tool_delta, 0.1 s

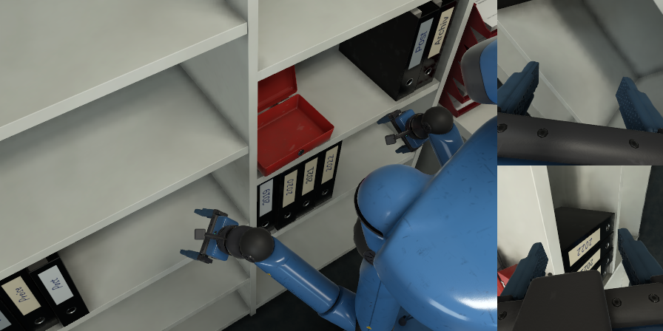R 399 1284 1089, -28 82 50, 55 57 -62, 88. L -141 1251 748, -68 56 47, 31 -36 88, 94. Camera 2214, -1 79 61, 100 1 0

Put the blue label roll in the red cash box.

R498511516 L485493511
